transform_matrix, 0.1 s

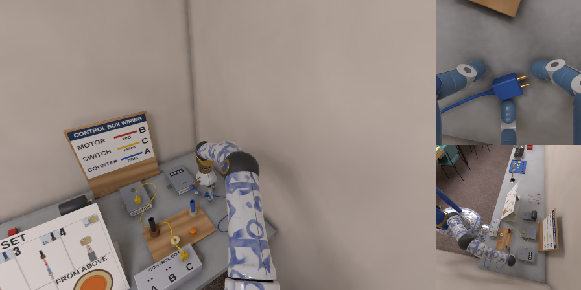R 613 -233 796, -1 -1 -100, 98 -17 -1, 53, tips 0 -35 147, 30 17 147, -30 17 147. Base. Head -33 35. Camera 14 102 1547, 69 -45 -57, -55 -83 0
matrix: 0.174 0.985 -0.008 0.613 0.985 -0.174 -0.006 -0.233 -0.007 -0.007 -1.000 0.796; gripper: 0.053; thumb: 0.000 -0.035 0.147; index: 0.030 0.017 0.147; middle: -0.030 0.017 0.147
base: 0.000 0.000 0.000
head: -0.584 0.604

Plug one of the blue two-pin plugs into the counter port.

matrix: 0.174 0.985 -0.008 0.613 0.985 -0.174 -0.006 -0.233 -0.007 -0.007 -1.000 0.797; gripper: 0.054; index: 0.030 0.018 0.147; middle: -0.030 0.018 0.146
